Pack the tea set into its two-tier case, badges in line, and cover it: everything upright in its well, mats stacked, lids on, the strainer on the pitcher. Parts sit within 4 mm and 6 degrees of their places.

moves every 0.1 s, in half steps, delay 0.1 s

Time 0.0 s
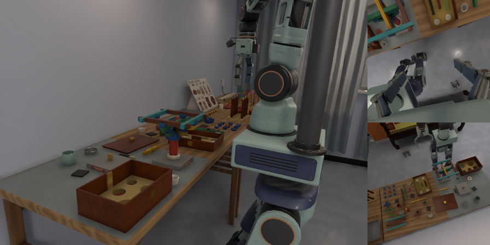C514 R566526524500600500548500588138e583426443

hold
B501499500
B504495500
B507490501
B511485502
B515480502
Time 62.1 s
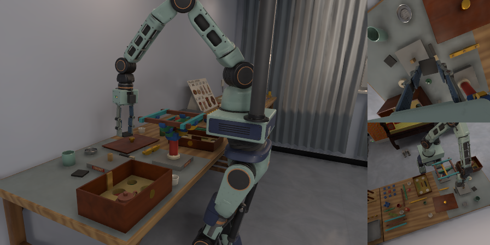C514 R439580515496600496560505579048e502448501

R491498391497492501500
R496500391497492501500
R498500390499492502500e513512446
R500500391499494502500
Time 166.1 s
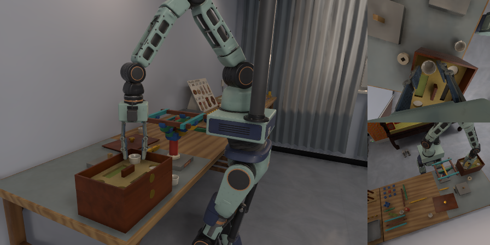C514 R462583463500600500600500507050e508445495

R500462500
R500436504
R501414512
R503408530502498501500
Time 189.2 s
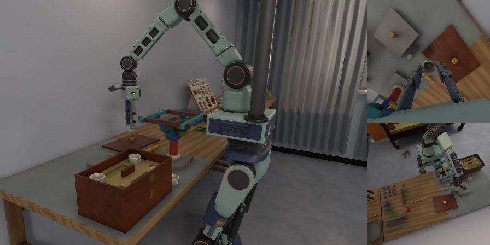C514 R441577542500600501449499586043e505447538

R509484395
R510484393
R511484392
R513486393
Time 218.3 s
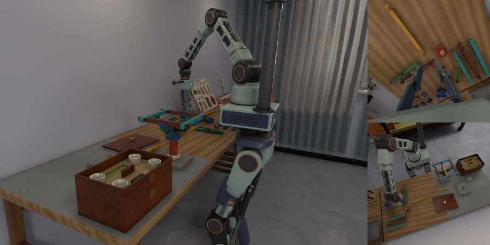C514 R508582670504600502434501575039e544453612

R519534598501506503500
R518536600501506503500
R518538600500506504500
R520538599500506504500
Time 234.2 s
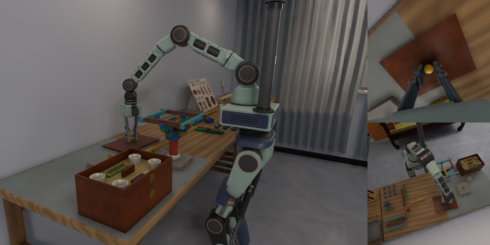C514 R435604578501600500573500569028e500473575

R496400485
R493394465
R492400449
R488412434500498500500
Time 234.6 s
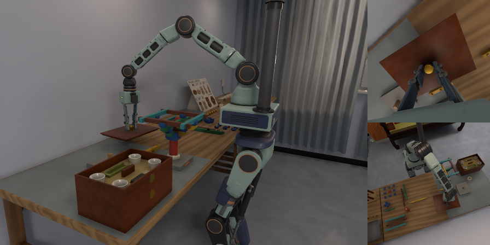C514 R434583573500600500573500568028e507462570

R487420427
R487426418500498500500
R488432412500498500500
R488438407500498500500
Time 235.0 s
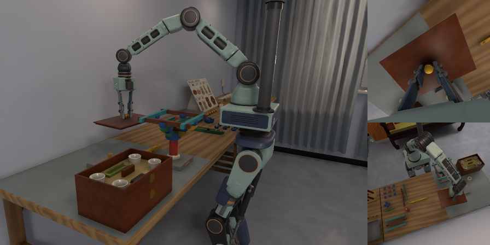C514 R431567556500600500572500569028e510456561

R488444405500498500500
R492448403500496500500
R496452398
R502458396
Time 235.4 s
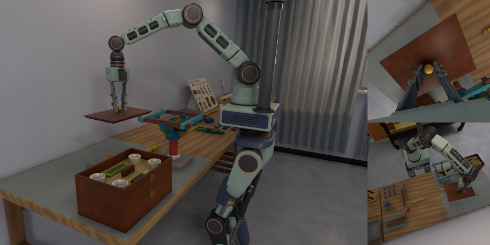C514 R430555535501600501571499571028e510456551

R505462398499498502500
R511466396497496501500
R516470394
R522476395500498500500
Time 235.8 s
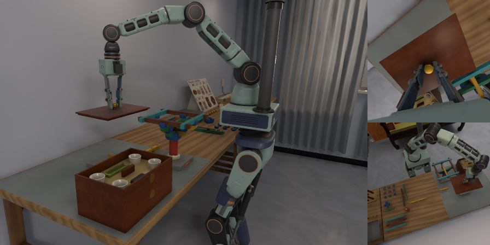C514 R431547513500600500569500572028e511457541

R528480393500498500500
R534484394500496500500
R538490400
R540498399
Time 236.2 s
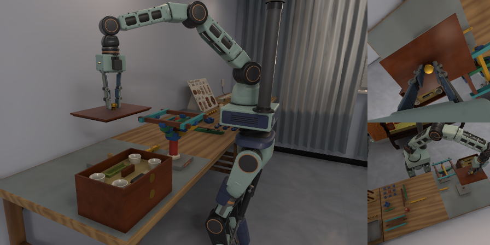C514 R439544487500600501568499573028e513458530

R547506400498498499500
R548516401498496499500
R549526408
R546542416499498502500e505518462
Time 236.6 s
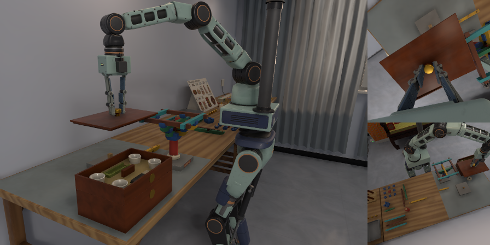C514 R449547466501600501567499574028e516461520

R544556424
R534568445498498499500
R521566466
R508554484
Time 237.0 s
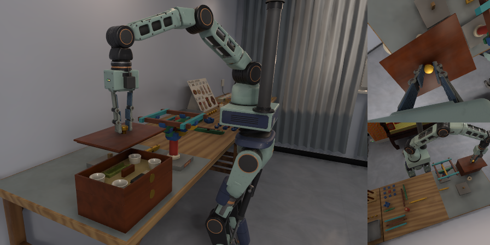C514 R456561453500600500566499575028e516467513

R504538493
R503520499
hold
hold
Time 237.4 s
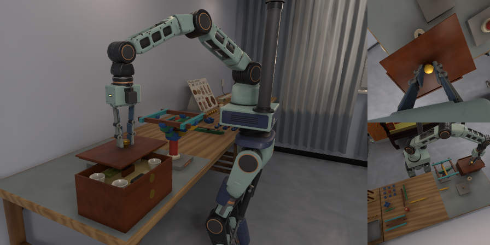C514 R457567452501600500566500575028e515469512

hold
hold
hold
R508498479
R514500458502500501500
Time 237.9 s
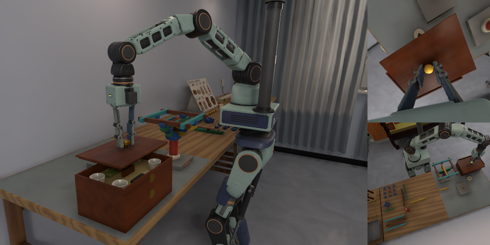C514 R457567452500600500566500575028e515470511

R521504443
R519510443
R514516458
R509520473
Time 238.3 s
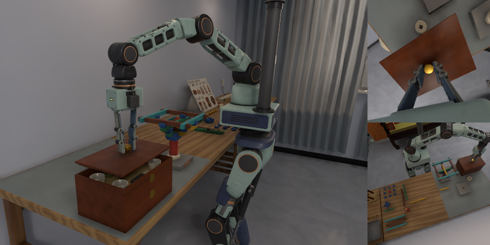C514 R461570440500600501566499575028e516476504

R503516488
R502512496
R500512500
R500512500
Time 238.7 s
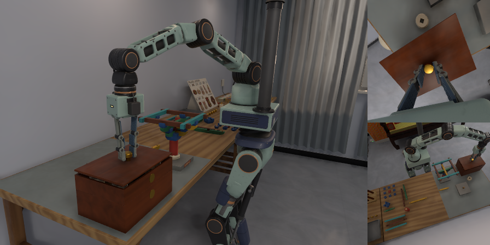C514 R462573438500600501566499575028e516479502

R499506502
hold
hold
hold
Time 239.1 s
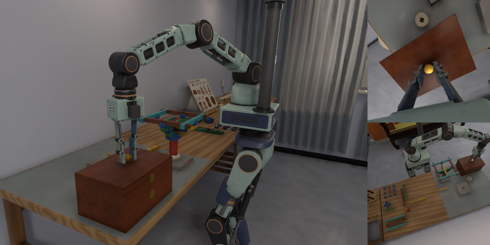C514 R462574438500600501566499575028e516479502

R502500501500498500523
hold
hold
R500502500
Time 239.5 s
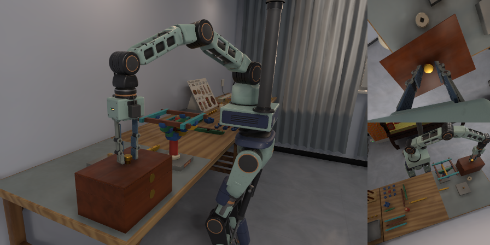C514 R462574438500600501565500576051e516479502

hold
hold
R500496500
R500480500500502500500
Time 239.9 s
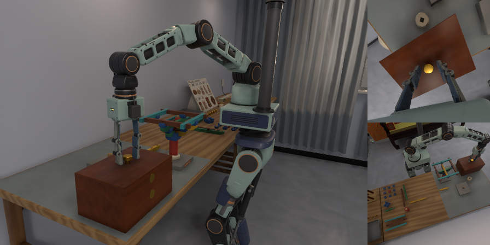C514 R462574438500600501565499576051e516479502

R499460502500502500509
R504438506
R510422512500500500540
R521414521500500500540
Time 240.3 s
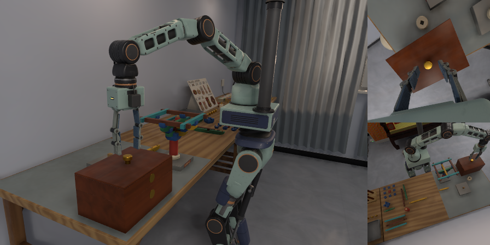C514 R463560440500600500566500575073e518472505

R529416527500500500540
R529428527501500498540
R526440524501500498540
R519456520503500499531
